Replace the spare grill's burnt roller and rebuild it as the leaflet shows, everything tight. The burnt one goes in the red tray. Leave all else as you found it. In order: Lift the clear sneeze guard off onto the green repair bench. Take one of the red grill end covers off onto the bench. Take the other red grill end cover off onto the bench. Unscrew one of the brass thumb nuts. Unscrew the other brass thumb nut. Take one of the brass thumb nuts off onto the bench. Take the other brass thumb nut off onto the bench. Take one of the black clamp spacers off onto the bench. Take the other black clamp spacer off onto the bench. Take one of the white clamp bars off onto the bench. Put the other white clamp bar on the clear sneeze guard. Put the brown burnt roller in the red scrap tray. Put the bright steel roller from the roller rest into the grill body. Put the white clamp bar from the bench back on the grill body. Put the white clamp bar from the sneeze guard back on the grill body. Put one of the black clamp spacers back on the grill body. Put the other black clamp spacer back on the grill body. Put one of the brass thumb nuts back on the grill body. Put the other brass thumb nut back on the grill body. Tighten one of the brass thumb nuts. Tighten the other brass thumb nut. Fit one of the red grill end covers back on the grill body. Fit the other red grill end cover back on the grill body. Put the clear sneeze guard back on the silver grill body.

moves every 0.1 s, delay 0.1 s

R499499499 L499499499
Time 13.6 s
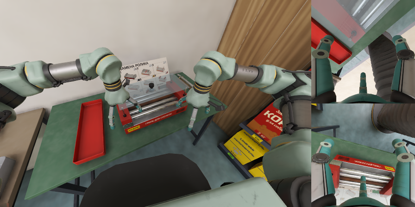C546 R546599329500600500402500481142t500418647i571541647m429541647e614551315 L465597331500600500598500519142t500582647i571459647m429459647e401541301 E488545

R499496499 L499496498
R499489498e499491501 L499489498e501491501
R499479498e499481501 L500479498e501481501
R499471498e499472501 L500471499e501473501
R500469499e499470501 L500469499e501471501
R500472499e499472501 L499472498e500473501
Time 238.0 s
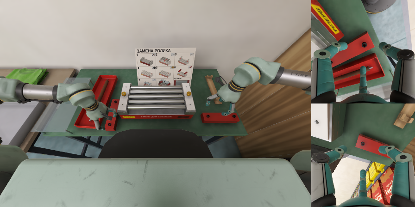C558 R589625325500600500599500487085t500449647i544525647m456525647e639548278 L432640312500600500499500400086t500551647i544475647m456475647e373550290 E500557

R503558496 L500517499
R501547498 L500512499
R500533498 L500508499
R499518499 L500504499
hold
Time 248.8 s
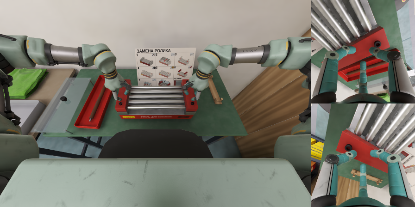C558 R556620342500600501500499600036t500475647i523513647m477514647e614539307 L454620343500600501499501400038t500525647i524486647m475486647e394538310 E500557

R500502523t500504499i496498499m504497499 L500502524500500500500t500498499i498502499m501501499
R500505518t500511496i487492494m513493494 L500505518t500495498i493504498m505503498
R500508511t500495502i505503503m495503503 L500508511t500500499i498501500m502501500
R500510505t500495502i505503503 L500510505t500501501
Rt500493503 Lt500502501
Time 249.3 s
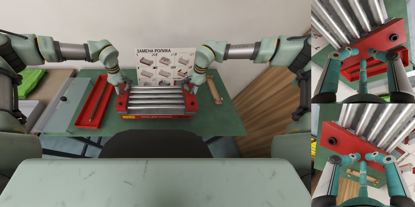C558 R556622351500600500500500600017t500482644i514508644m486508644e610540310 L454622352500600500500500400027t500521646i518489646m481489646e398540313 E500557

R500503499 L500503499
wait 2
Rt500499501i502501501 Li501500500
R500500499 L500500499
R500503499 L500502499
R500506499 L500505499
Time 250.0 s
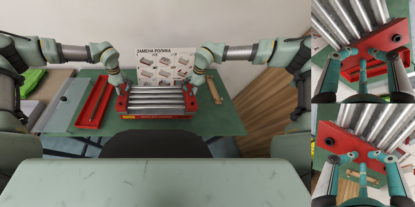C558 R556624351500600500500500600028t500478646i519511646m481511646e610541311 L454624352500600500499500400029t500522647i519488647m481489646e399541314 E500557

R500509499t500498501i502501501 L500508499t500501500
R500511499 L500510499
R500512499i503501501 L500511499
Rm499500501 L500512499m500500501
Rt500497501 Li500501500
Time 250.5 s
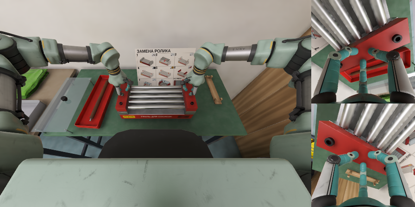C558 R556624353500600501500499600028t500479646i519511646m481511646e609542313 L454624353500600501499501400029t500522646i519488646m480488646e399542316 E500557

Lt500496499i494504498m506504498
Lt500491497i488507495m512507495
Rt500497502i504501502 Lt500487495i483510492m517510492
Li488507493m513508493
R500511499t500496503m498501502 Lt500505504i510494505m490495505
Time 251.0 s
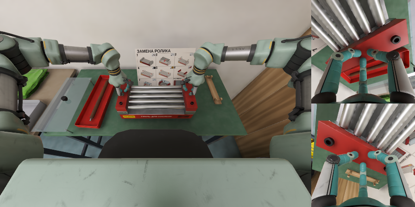C557 R556624353500600501500499600028t500478646i519511646m481511646e609542313 L454625353500600499500499400011t500518643i509494642m490494642e399542316 E500557

R500508499t500489502i510505501m492504501 L499499503t500518506i519489506m482489506
R500503499t500488502i511506502m491505502 L498486502501499500500t500523508i517489506m483489506
R500494498t500487502i512506502m490506502 L488479500500491500500t500524506i516490504m484490504
R501482497t500487502i510506502m491506502 L472475498500476500500t500523503i513492502m486491502
R503472494500501500500t500485501i514508501m487509501 L455478497501461500500t500506499i507496500m493496500
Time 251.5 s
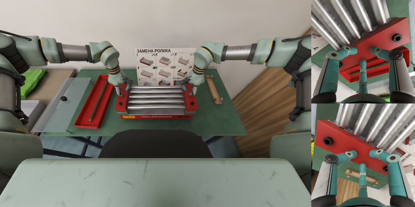C558 R556624352500600500500500600040t500471647i525514646m476513646e609541311 L453623352500600500502500400042t500533648i523486646m476486646e398540314 E500557

R505463491500503500500t500493499i507505499m492505499 L442486496501450501500t500497498
R509464485500507500500t500499499i502502499m497502499 L435493497500444501500
R515468480500512500500t500503499i498499499 L432497499500441501500t500495499
R521474476500515500500i497499500 L431499500500440500500
R524476474500517500500i498499500 L432500500500440500500
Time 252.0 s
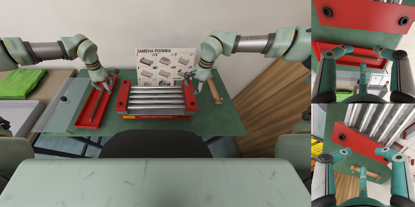C558 R559611348500600500507500600062t500461647i535520647m466520647e614534307 L430617352499600500565501424055t500536647i530482646m470482647e384540302 E500557

R525477473499517500500 L432499500500440501500
R524476472499517500500 L432499499500440501500
R524477472499517500500 L432499499500440501500
R523477472500517500500 L431499499500440501500
R524477473500517500500 L432499499500440501500
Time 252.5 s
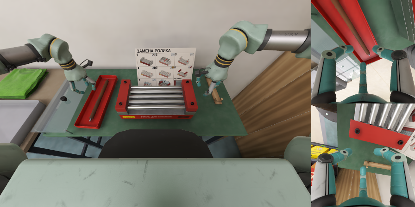C558 R569602337500600500531500595060t500462647i533519647m467519647e625530295 L401617353499600499600501501054t500535646i530482646m470482647e374543290 E500557

R524477473499517500500 L432499499501440501500
R524477473499517500500 L432498499501440501500
R524477473499517500500 L432499499500440501500
R523478474500516500500 L433502499500441501500
R521480475500515500500 L437507499500444501500
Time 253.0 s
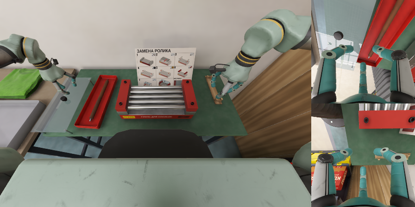C558 R579592326500600500554501584060t500462647i533519647m467519647e634529282 L372617353500600499562501578054t500535646i530482646m470482647e370546284 E500557

R518482478499513500500 L447516499500453501500
R515485482499511500500 L462526499501466501500
R513488486499509500500 L478531499501480501500
R510491489500507500500 L489530499
R507494492 L496522499
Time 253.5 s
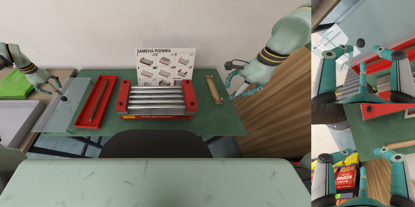C558 R586585318499600499568501573060t500462647i533519647m467519647e639529271 L352625354501600499504501600054t500535646i530482646m470482647e372552288 E500557

R504496495 L500511499500499500500
hold
hold
hold
R500499499
hold
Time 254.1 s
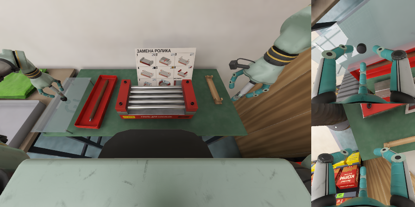C558 R587584316499600500571501570060t500462647i533519647m467519647e640530269 L351631354501600499501501600054t500535646i530482646m470482647e373556290 E500557

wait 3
L501506496501500501500
L501514493502500501500
L501521493
L501522495
L501519497
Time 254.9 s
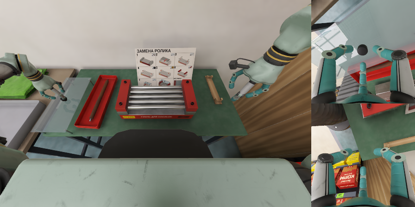C558 R587584316499600499571501570060t500462647i533519647m467519647e640530269 L350635353500600500501500600054t500535646i530482646m470482647e372557288 E500557

L501514498
L501508499
hold
hold
Lt500496500i497502500m503502500
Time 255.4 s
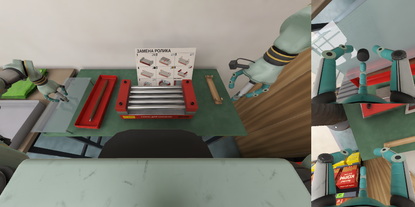C558 R587584316499600499571501570060t500462647i533519647m467519647e640530269 L351641352500600500501500600054t500535646i530482646m470482647e373561288 E500557

Lt500495500i496502500m504502500
Li496502500m504502500
Lt500495500i496502500m504502500
Lt500495500i496502500m504502500
Lt500495500i496502500m504503500
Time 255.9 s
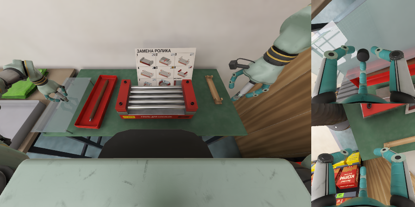C558 R587584316499600500571501570060t500462647i533519647m467519647e640530269 L351641352500600500501500600044t500529646i526485646m474485646e373561288 E500557

Lt500495500i496502500m504503500
Lt500495500i496503500m504503500
Lt500495500i496503500m504502500
Lt500495500i496503500m504502500
Lt500501500i496502500m504502500
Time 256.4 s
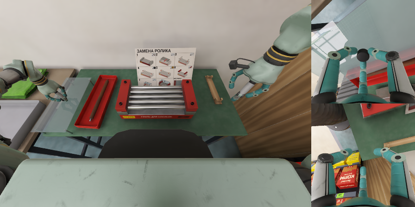C558 R587584316499600499571501570060t500462647i533519647m467519647e640530269 L351641352500600500501500600030t500522647i521488646m479488647e373561288 E500557

Li499501500m501500500
Lt500485493i483510491m518510491
Lt500470484i468519476m533519476
Lt500462475i459523462m542524461
Lt500464475
Lt500465476
hold
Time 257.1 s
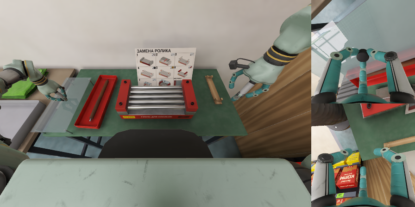C558 R587584316499600499571501570060t500462647i533519647m467519647e640530269 L351642352500600500501500600023t500518646i517490645m482489646e373561288 E500557

hold
L501490498
L501481499
L501463499
L502446499
L501430498
L502421498
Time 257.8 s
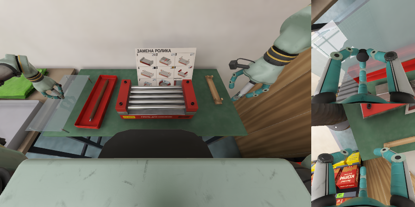C558 R587584316499600499571501570060t500462647i533519647m467519647e641530269 L351633352500600500501500600023t500518646i517490645m482489646e371556286 E500557

L502417499
L502417499
L502417499
L504417499500501500500
L512419499500503500500e512458507
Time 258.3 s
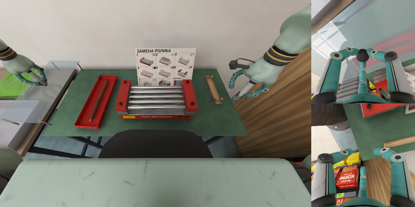C558 R587584316499600499571501570060t500462647i533519647m467519647e640530269 L351601352500600501501499600023t500518646i517490645m482489646e370541283 E500557

L525424499500507500500e513458505
L544439499500512500500
L561458499500517500500
L574476498499521500500
L579488498499523500500
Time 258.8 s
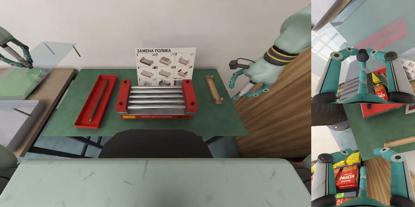C558 R587584316499600499571501570060t500462647i533519647m467519647e640530269 L362573352500600501513499599023t500518646i517490645m482489646e373526282 E500557

L581494499500523500500
L581497499500523500500
L581497499500523500500
L581497498500523499500i459522463
L581497498500523499500
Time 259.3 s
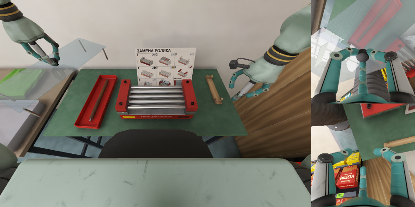C558 R587584316499600499571501570060t500462647i533519647m467519647e640529269 L395571352499600501545500589023t500518646i517490645m482489646e375524285 E500557

L581497499500523499500
L581497499500524499500
L581498499500523499500
L580498499500523499500
L580498498500523500500
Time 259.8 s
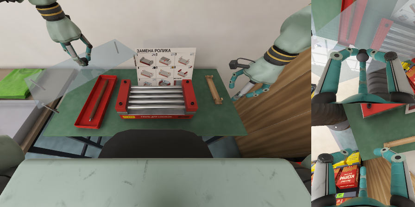C558 R587584316499600499571501570060t500462647i533519647m467519647e640529269 L429571352500600501572500569023t500518645i517490646m482489646e385521297 E500557

L580497498500523500500
L580497498500523499500
L579497499500523499500
L579497499500523499500
L579497499501523499500
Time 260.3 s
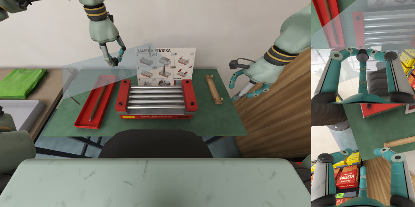C558 R587584316499600499571501570060t500462647i533519647m467519647e640530269 L462571352500600500591500542023t500518645i517490646m482489646e405518311 E500557

L579497498501523499500
L579498498500523499500
L575503498500522500500
L557521498500517500500
L536543498501511500500
